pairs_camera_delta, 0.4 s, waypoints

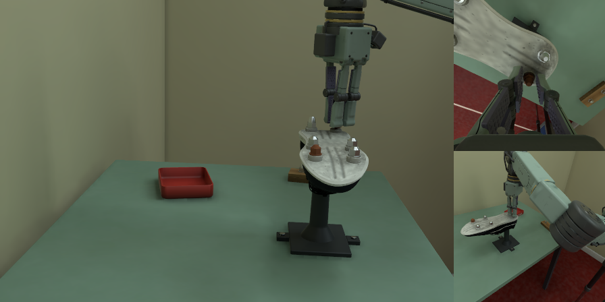R 188 -63 978, -3 97 25, -46 -24 86, 21. Base. Camera 399, 3 -97 -25

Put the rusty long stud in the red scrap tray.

position x=+0 y=+0 z=+0 rotation rx=-0.3 ry=+0.3 rz=+0.2 grip=-21 | base forward=+0 left=+0 turn_left=+0.0
